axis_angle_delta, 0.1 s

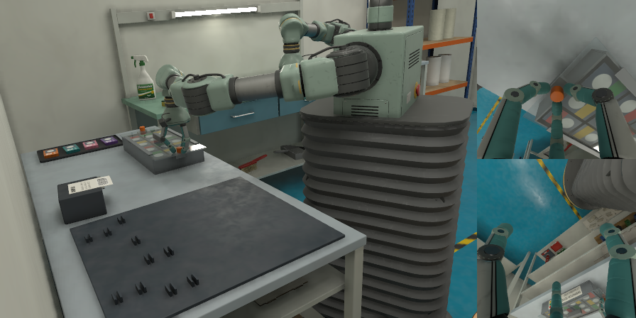R 385 -204 199, 0 1 -100, 10 100 1, 142, tips 0 -82 147, 71 41 147, -71 41 147. L 628 187 76, -1 1 -100, 71 70 0, 26, tips 0 22 146, 19 -9 146, -18 -9 146. Base. Camera -249 1122 478, 53 -78 -34, -84 -54 -8

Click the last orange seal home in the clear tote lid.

right position: 0.0 0.0 0.0
left position: 0.0 0.1 1.0; rotation: -0.55 -0.83 0.00 0.4; gripper: 2.6; thumb: 0.0 0.1 0.1; index: 0.0 0.0 0.0; middle: -0.1 0.0 0.0
base: 0.0 0.0 0.0
